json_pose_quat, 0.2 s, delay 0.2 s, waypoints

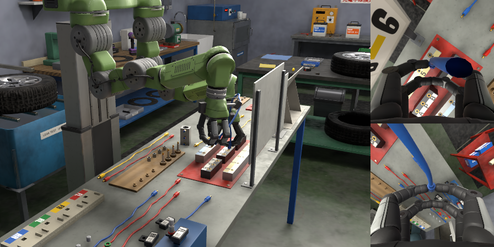R 596 -284 260, -4 -5 -100, 78 -62 0, 9, tips 17 -13 131, 18 12 130, -18 5 131, -18 -5 131. L 546 20 125, 18 -21 -96, -84 -55 -3, 9, tips 19 12 131, 18 -13 131, -18 -5 129, -18 5 129. Base. Camera 1017 -1312 720, -42 84 -34, 89 45 1
{"right": {"position": [0.596, -0.284, 0.260], "rotation": [0.015, 0.900, 0.435, -0.031], "gripper": 0.009, "thumb": [0.017, -0.013, 0.131], "index": [0.018, 0.012, 0.130], "middle": [-0.018, 0.005, 0.131], "ring": [-0.018, -0.005, 0.131]}, "left": {"position": [0.546, 0.020, 0.125], "rotation": [0.053, 0.870, -0.474, 0.130], "gripper": 0.009, "thumb": [0.019, 0.012, 0.131], "index": [0.018, -0.013, 0.131], "middle": [-0.018, -0.005, 0.129], "ring": [-0.018, 0.005, 0.129]}, "base": [0.000, 0.000, 0.000]}

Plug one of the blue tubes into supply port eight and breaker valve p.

{"right": {"position": [0.570, -0.250, 0.232], "rotation": [-0.013, 0.950, 0.311, 0.033], "gripper": 0.000, "thumb": [0.018, 0.007, 0.116], "index": [0.018, -0.017, 0.108], "middle": [-0.018, -0.024, 0.105], "ring": [-0.018, 0.024, 0.105]}, "left": {"position": [0.550, 0.051, 0.139], "rotation": [0.050, 0.897, -0.419, 0.132], "gripper": 0.000, "thumb": [0.018, -0.007, 0.116], "index": [0.018, 0.017, 0.107], "middle": [-0.018, 0.019, 0.108], "ring": [-0.018, -0.019, 0.108]}}
